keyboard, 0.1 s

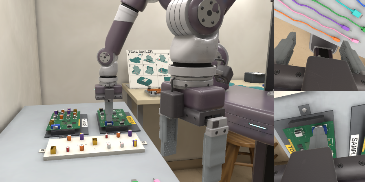R -102 279 919, 0 100 0, -98 0 -21, 0. L 82 187 385, 0 100 0, -48 0 88, 94. Base. Camera 319, 0 19 98, 100 0 0

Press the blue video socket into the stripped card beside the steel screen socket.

R> f4
